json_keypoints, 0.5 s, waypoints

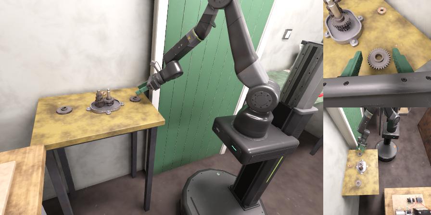R 510 -380 69, 75 -29 -59, -36 -93 0, 60. Base. Camera 697 499 508, -30 -80 -52, -95 30 9
{"arm": {"points": [419.6, -345.5, 139.5, 524.6, -342.7, 69.0, 495.7, -417.5, 68.7]}, "base": [0.0, 0.0, 0.000]}

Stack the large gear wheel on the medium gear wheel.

{"arm": {"points": [439.2, -353.6, 96.4, 540.8, -359.5, 25.7, 518.5, -417.6, 25.8]}}
